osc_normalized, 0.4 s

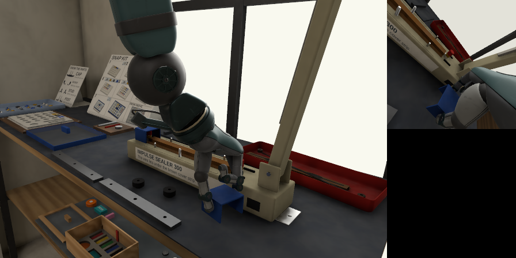R 57 -446 66, -18 -4 -98, 21 -98 0, 30, tips 15 16 124, 16 77 125, 6 43 64. Base. Camera -299 -219 310, 87 -41 -28, -42 -91 3

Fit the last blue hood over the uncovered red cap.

[0.196, 0.024, 0.326, -0.005, 0.023, 0.142, 0.69, 0.000, 0.000, 0.000, 0.000, 0.000, 0.000, 0.000, 0.006, -0.010, 0.000, 0.000, 0.000]
